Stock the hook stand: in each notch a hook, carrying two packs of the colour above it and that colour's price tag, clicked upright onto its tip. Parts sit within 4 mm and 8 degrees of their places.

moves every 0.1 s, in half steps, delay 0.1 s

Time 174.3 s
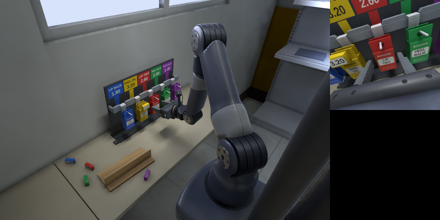C536 R493650460431528567569497572060e536550414

R497502415471494492500
R469506402462492487500
R445508403460492483500
R428510411461492481500
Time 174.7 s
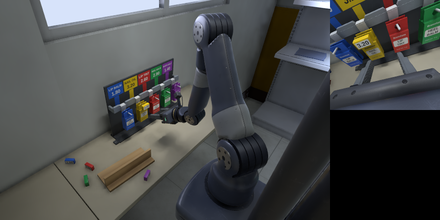C536 R491651442432547555566508574060e536541404

R421510420465492479500
R413512427466494478500
R410512430471500476500
R410512437475504474500
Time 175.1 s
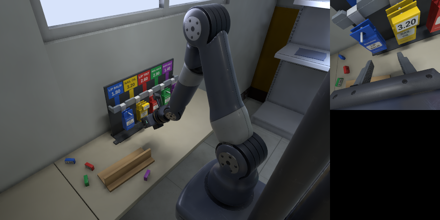C536 R473654425439570537565517574060e527532386

R410512442479508475500
R409514447481514476500
R413514452485518477500
R412514457489522478500
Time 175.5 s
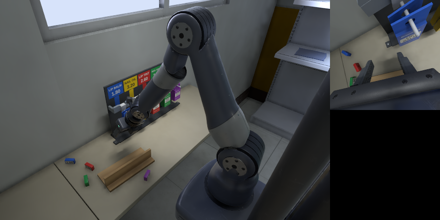C536 R453656413457585529574515565060e517533375

R402516456492528478500
R394518455492534478500
R393518460494540482500
R397518465497542487500
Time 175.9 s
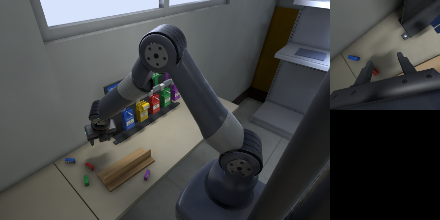C536 R430660404479592532589504546060e500542369

R405520471500540490500
R408522477502540494500
R417526482501538498500
R429528486500532503500
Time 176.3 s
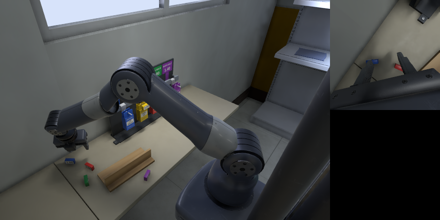C536 R409666397496593536599498516060e482561364

R448528491502522504500
R469524493502514504500
R484516497
R494508501
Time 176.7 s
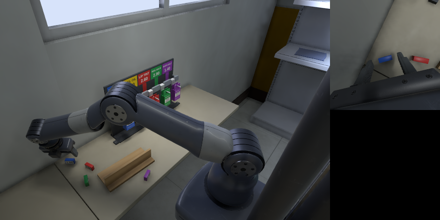C536 R399672395501593537600499500060e473578362

R502504501
R503500500
hold
hold
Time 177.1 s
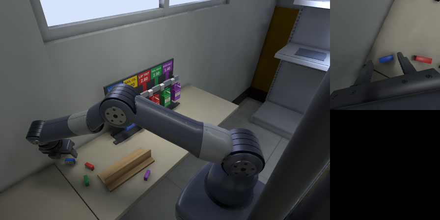C536 R398673395500593537600499501060e472580362

R502498501500502500500
hold
R503506500500500500496
R503520500
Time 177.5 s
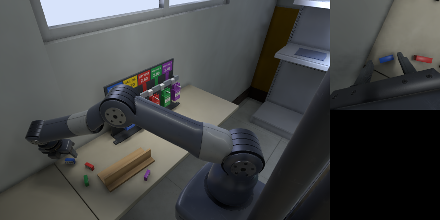C536 R398673395501593537600499500060e472580362

R503536500500498500500
R503542500
R503536500
R503520500
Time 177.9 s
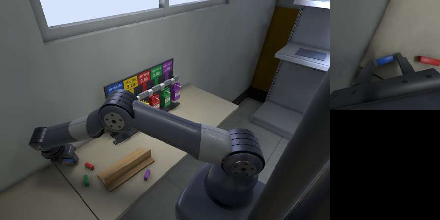C536 R398681395501593537600499501056e471584363

R503508500
hold
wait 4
R503496503
hold
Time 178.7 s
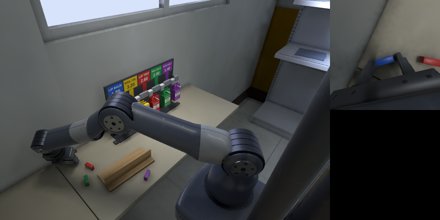C536 R398683395501593537600499501056e470586363

hold
R503498500
hold
R503498500502500501460
R503498500502500501460
R503498500500500500460
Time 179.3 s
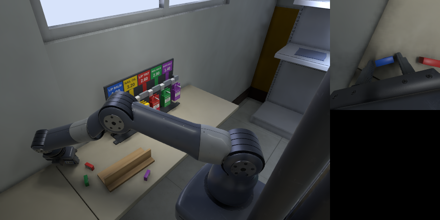C536 R398683396500593538600499501054e471586363

R503498500499500502460
R502498501499500502490
R502498501500500500490
R503496500500500500490
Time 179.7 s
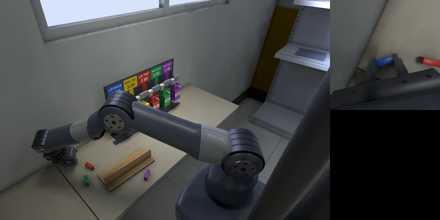C536 R398683395500593537600500501039e471585363

R503484500
R507466501498498499500
R527446504497490495500
R551432510492480491500
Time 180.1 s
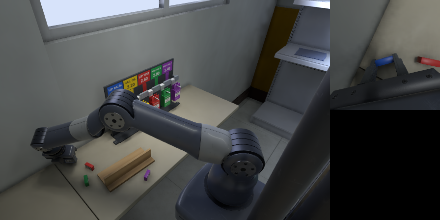C536 R399680396500593537600499501039e471583363

R577428516488472490500
R594436520486466489500
R604442525485464490500
R605448526485464493500
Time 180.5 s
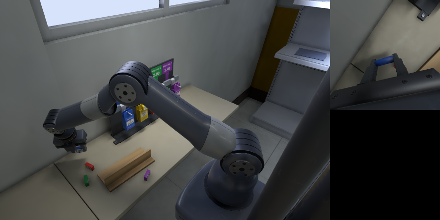C536 R414666399500595530597494522039e482561366

R608450529487464497500
R610452530490464500500
R608456531493468505500
R607458536497470507500
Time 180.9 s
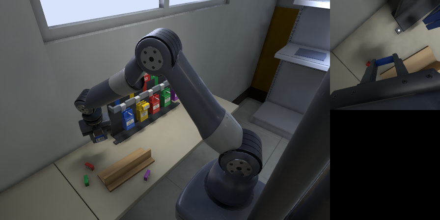C536 R437655405495598520588495548039e500543371

R607460540501470508500
R604460543505472509500
R590464548508476509500
R576470552510480510500
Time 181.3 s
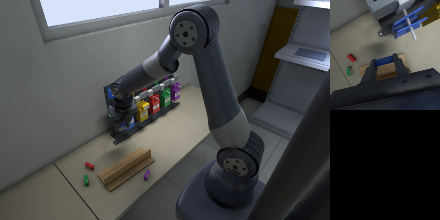C536 R460646413484597518575500566039e521530372

R547480546509486508500
R516490534
R501496521503498500500
R497498510
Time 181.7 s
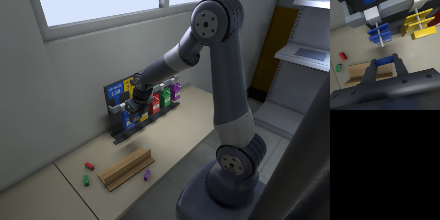C536 R470642423476595521568501574039e530526372

hold
R499500502
hold
hold
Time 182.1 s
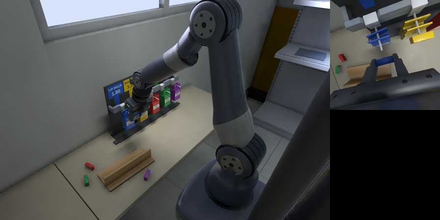C536 R470642424477595521567500574039e529527373

hold
hold
hold
R501500498
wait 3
R494500508
R489500514
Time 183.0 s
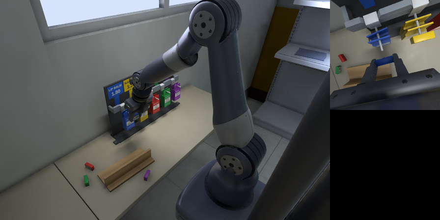C536 R469642424477595521567500574039e529527373

R485502516
R486500514
R487500513
R488500511500498500500
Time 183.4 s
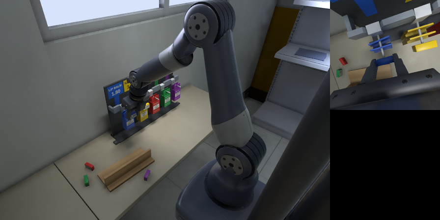C536 R466642428477595521567500574039e527528375

R488500511
R490500510
hold
hold
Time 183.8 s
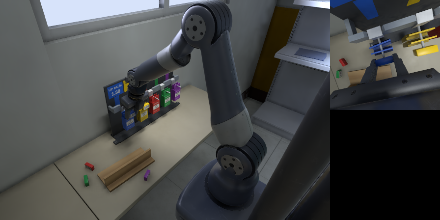C536 R465642429477595520567500574039e525529377

R497498503
R500498500
R501498498
R505498497
hold
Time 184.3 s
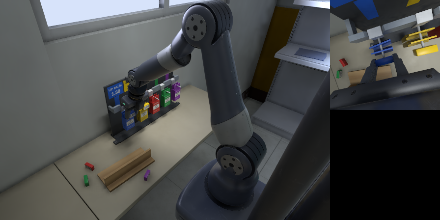C536 R465642429477595521567500574039e526529376

hold
hold
R503500497498500499517
hold
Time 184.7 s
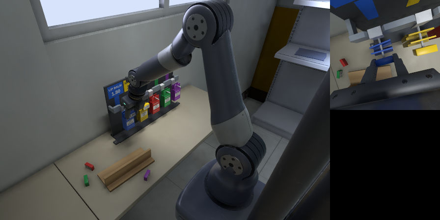C536 R465642429476595521567500575039e526529376

R503500500
hold
R507496495
R516490487
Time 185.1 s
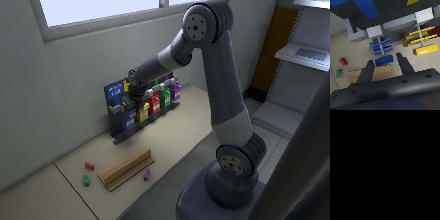C536 R465642428477595521567500575056e526529376

R515490469497508500500
R503496448491520498500
R479508434484532495500
R448520427479546494500
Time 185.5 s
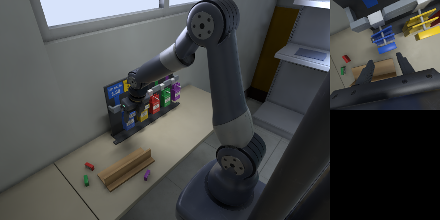C536 R466641420480596519574502567056e528527372

R427532428481556492500
R418538433485562490500
R417540440489562491500
R416544445494562492500
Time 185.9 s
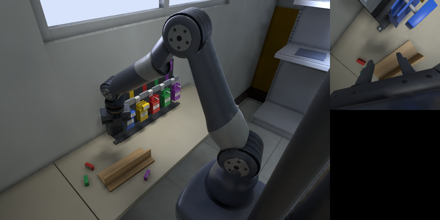C536 R450648405493599512595503530056e514533371

R418548449498562493500
R417552450504562495500
R424558457507558498500
R433564461507552501500
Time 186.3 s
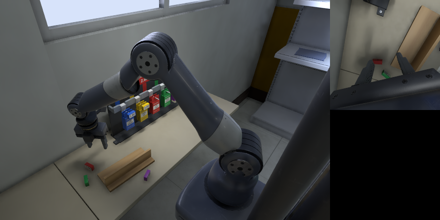C536 R432659394504599514599498484056e495546368

R450560472506540502500
R471548484503524503500
R489532494502510504500
R498516499500504503500
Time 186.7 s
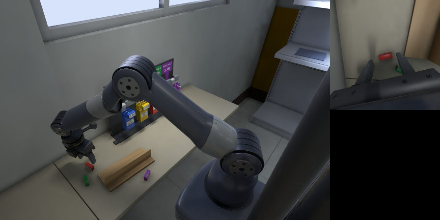C536 R422672389508598516592499460056e483560366

hold
R502500501
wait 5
R504496501
hold
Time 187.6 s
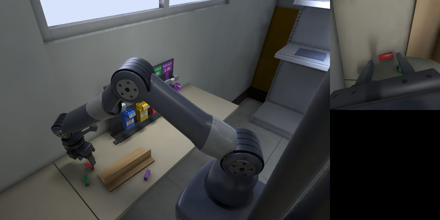C536 R422673389507598516591500459056e482562366

hold
hold
R503514500500504500500
R503532500500506500500
R503542500500506500500
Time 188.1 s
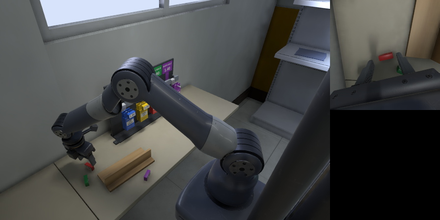C536 R422674389508598516591500458056e481562366

R503540500
R503528500500502500500
R504514501
R503504500
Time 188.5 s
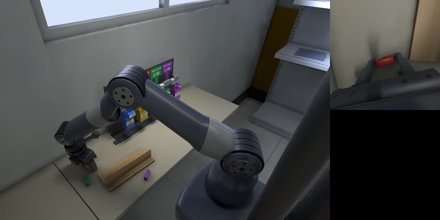C536 R422683388509598515589499455056e479568366

hold
hold
hold
R504498501502500501460
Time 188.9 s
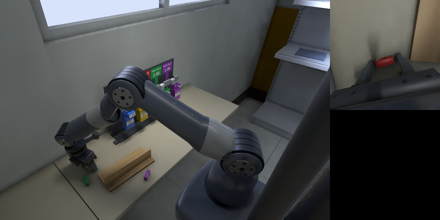C536 R422683388508598515589499455056e478568367

R504498501502500501460
R503498500500500500460
R502498501500500500460
R502498501500500500460
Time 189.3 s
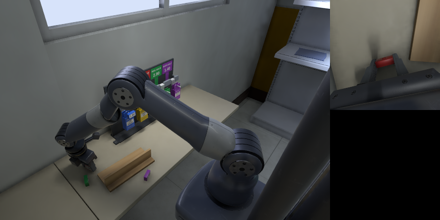C536 R422684388508598516589500455039e478568366

hold
R503496500
R503484500
R507468501
R526446509497490497500
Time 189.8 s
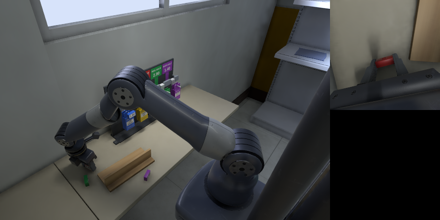C536 R422682388508598516589500455039e479567366

R552428519492478494500
R574424529491470492500
R588428535488464493500
R597434543487460494500
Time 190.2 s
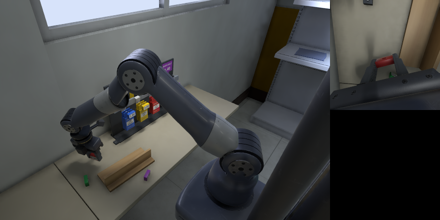C536 R432669392509599513595495468039e488555368

R597440548487460494500
R596446553490460497500
R595452554490460500500
R597456561490460502500
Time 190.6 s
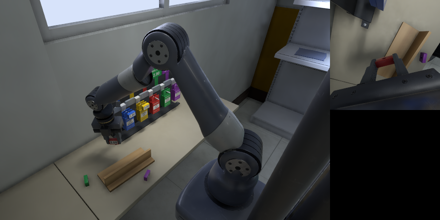C536 R452656402510599507600491499039e504540373

R596460565491460505500
R594464569495462506500
R590468573497462507500
R586474578501462508500
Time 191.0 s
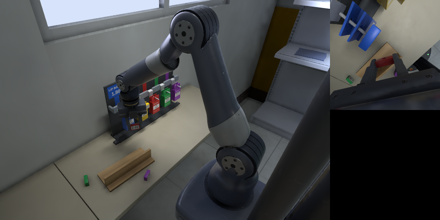C536 R473647416504600502596495529039e521532377

R586478585504462508500
R581484591505462507500
R572488595506462508500
R557494595508464506500
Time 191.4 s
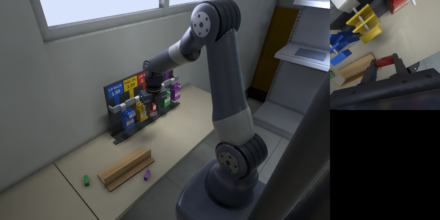C536 R491642435497600503584501555039e532529382

R541498590509468505500
R520500570509476502500
R503502544504486501500
R495502522
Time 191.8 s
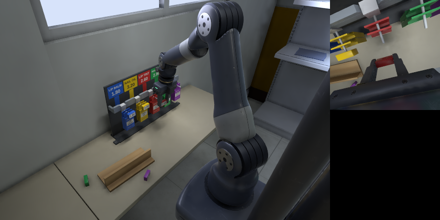C536 R500642454492599507569501572039e536532390

R496500512
R497500503503500500500
hold
hold
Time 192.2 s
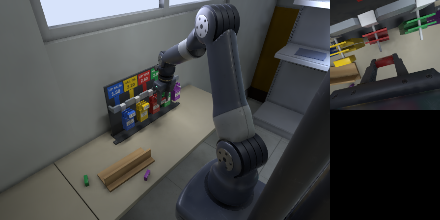C536 R499642457491599508567500574039e535533392

R501498498
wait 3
R500500497
hold
hold
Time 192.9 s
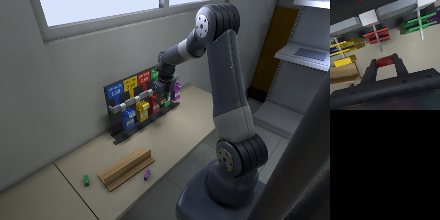C536 R499642457492599508567500574039e535533392

hold
R495500506
R490500510499500502500
R487500513
R487500513
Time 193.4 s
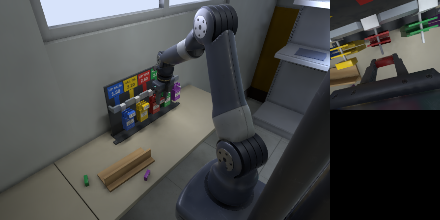C536 R497642458491599507567500574039e535534393

R488500511
R490500510
R490498510
R488498511
